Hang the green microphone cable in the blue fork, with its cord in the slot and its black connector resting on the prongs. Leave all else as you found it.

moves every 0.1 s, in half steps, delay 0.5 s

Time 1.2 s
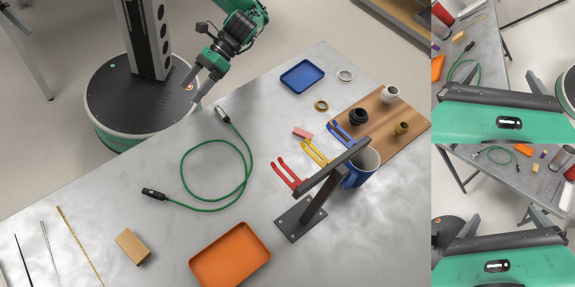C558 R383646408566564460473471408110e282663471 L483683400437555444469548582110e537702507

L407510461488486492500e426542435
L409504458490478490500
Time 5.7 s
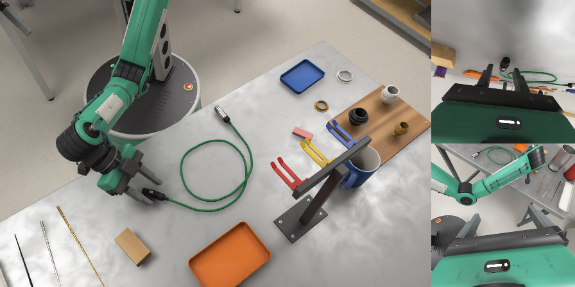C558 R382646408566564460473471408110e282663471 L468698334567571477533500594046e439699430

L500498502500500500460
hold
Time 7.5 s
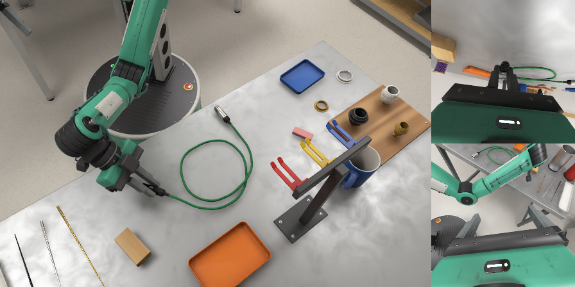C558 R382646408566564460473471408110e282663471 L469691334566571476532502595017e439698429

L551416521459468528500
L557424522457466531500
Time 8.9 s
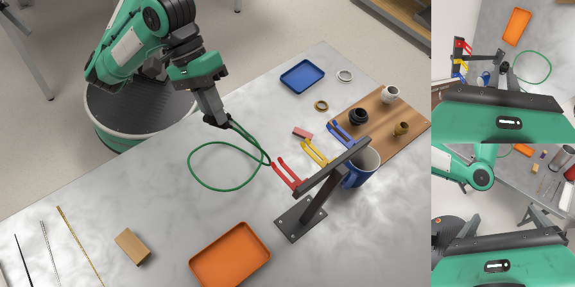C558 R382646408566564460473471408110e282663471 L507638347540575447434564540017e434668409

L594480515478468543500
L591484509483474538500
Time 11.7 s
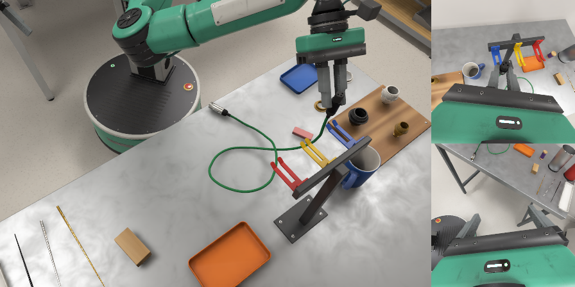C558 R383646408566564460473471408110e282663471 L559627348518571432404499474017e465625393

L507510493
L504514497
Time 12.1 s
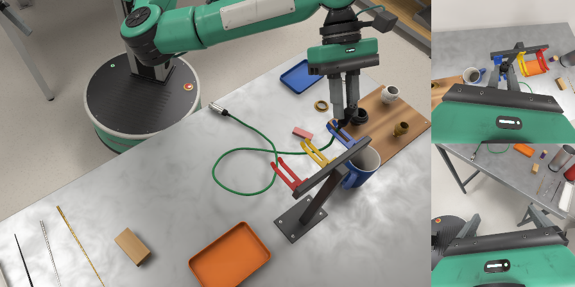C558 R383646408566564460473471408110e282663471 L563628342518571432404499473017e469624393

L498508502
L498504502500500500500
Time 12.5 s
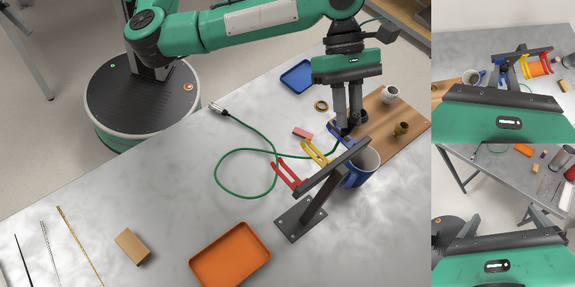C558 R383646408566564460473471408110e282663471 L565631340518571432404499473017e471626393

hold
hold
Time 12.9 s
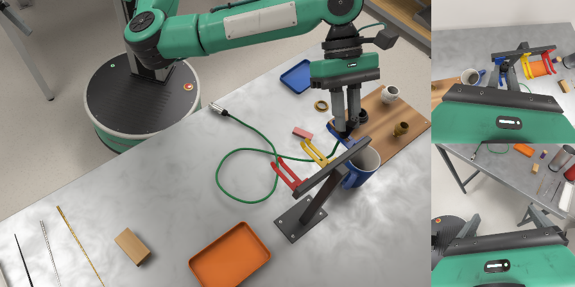C558 R383646408566564460473471408110e282663471 L565633340518571432404498472017e470627393

hold
hold
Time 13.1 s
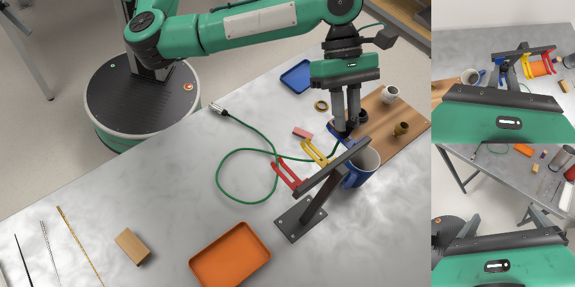C558 R383646408566564460473471408110e282663471 L565633340518571432404498473017e470627393

hold
L498498502500500500533
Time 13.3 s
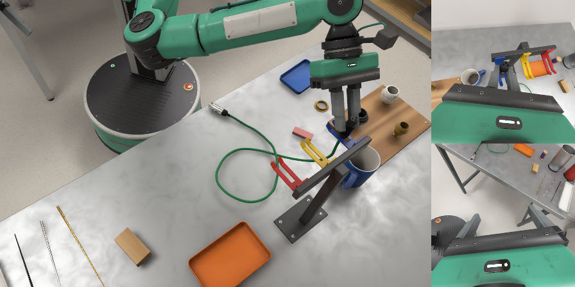C558 R383646408566564460473471408110e282663471 L565633340518571432404498473017e470627393

hold
hold
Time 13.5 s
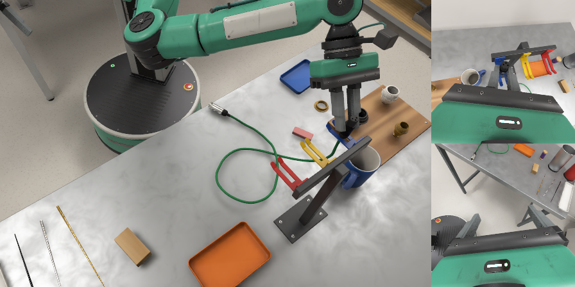C558 R383646408566564460473471408110e282663471 L565633340518571432404498473017e470627393

hold
L499494506
L498490513
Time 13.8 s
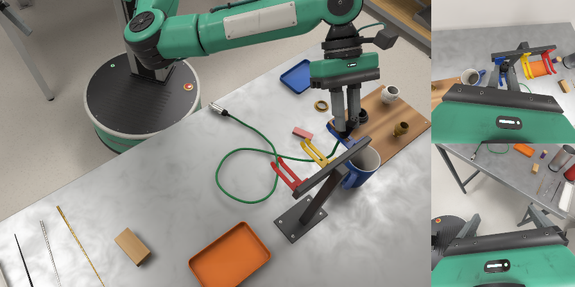C558 R383646408566564460473471408110e282663471 L565633340518571432404498472017e470627393

L494484523
L488478535
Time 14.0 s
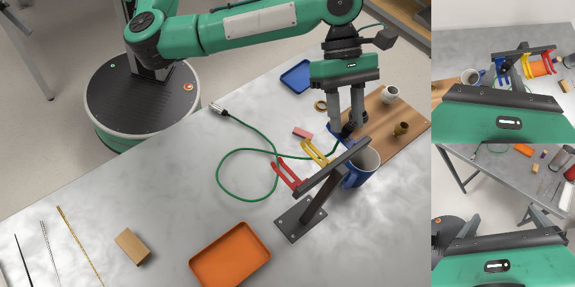C558 R383646408566564460473471408110e282663471 L565633340518571432404498473045e470627393

L487470547
L483462560e494490501
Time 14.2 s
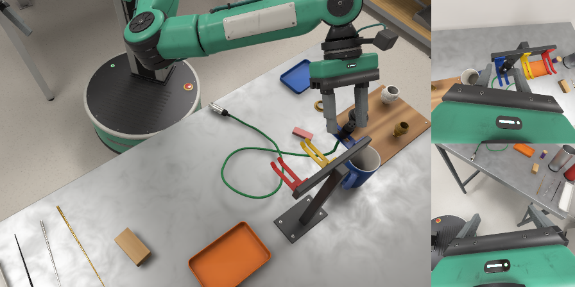C558 R383646408566564460473471408110e282663471 L565633340518571432404498473050e470627393

Re500502500 L484458564500500500540
L485460560500500500540
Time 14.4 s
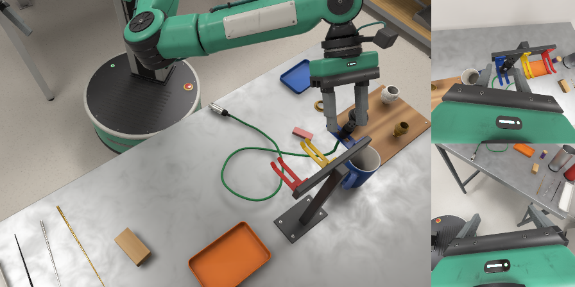C558 R383646408566564460473471408110e282663471 L565632341518571432404498472050e470627393

L487468549500500500540e486466503
L492482532500500502536e482470503
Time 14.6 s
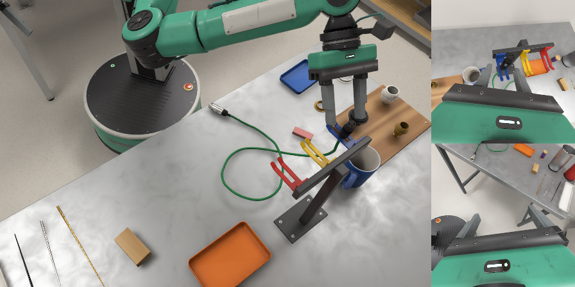C558 R383646407566564460473471408110e282663471 L564630344518571432404498472050e469626393

L493486516e493476503
Le494492501
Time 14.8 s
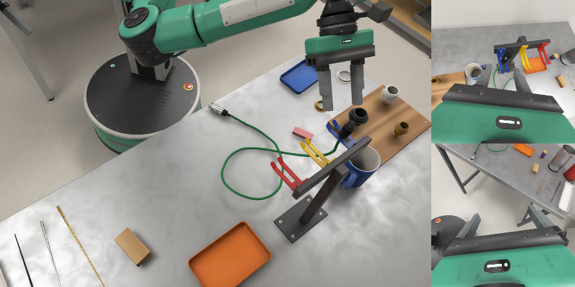C558 R383646408566564460473471408110e282664471 L562626350518571432404498472050e468625393

L499498504
hold
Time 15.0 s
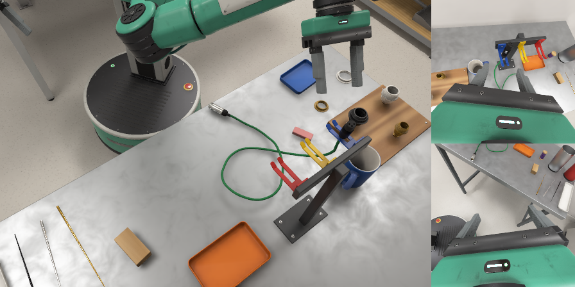C558 R383645407566564460473471408110e282663471 L560622357518571432404498472074e467622393

hold
hold
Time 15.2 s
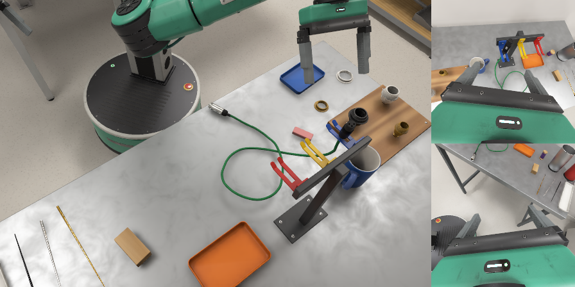C558 R383646408566564460473471408110e282663471 L560620360518571432404498472110e465618394

hold
hold
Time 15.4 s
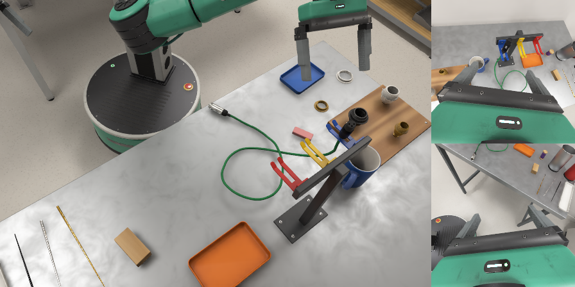C558 R383646408566564460473471408110e282663471 L559620361518571432404497472110e465617394

hold
hold
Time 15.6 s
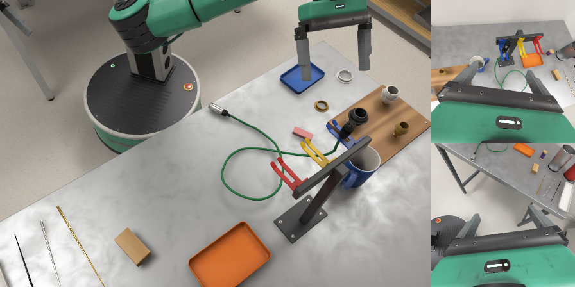C558 R383646408566564460473471408110e282663471 L559620361518571432404497472110e465617394

hold
hold
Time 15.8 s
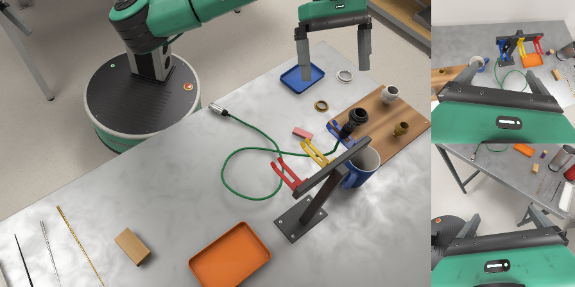C558 R383646408566564460473471408110e282663471 L559620361518571432404498472110e465617394

hold
hold
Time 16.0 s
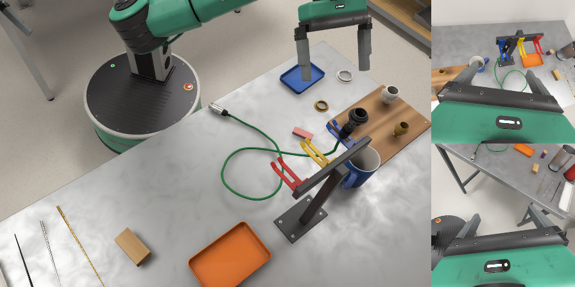C558 R383646408566564460473471408110e282663471 L559620361518571432404498472110e465617394

hold
hold
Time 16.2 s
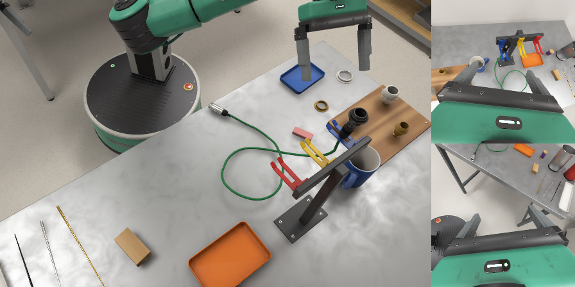C558 R383646408566564460473471408110e282663471 L559620361518571432404498472110e465617394

done
